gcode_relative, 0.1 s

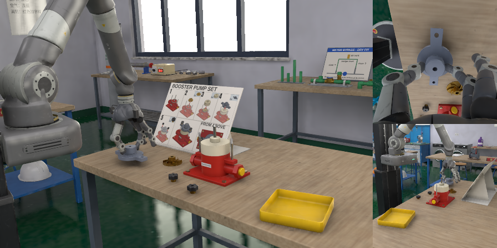R 450 243 68, -1 -1 -100, 98 18 -1, 44, tips 0 -34 176, 30 95 176, 0 33 177, -30 94 176. Base. Camera -169 -1080 484, 54 81 -23, 82 -57 -5

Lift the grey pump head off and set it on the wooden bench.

G91 G1 X-0.8 Y1.3 Z-6.7 A0.0 B0.0 C0.0 S28.6
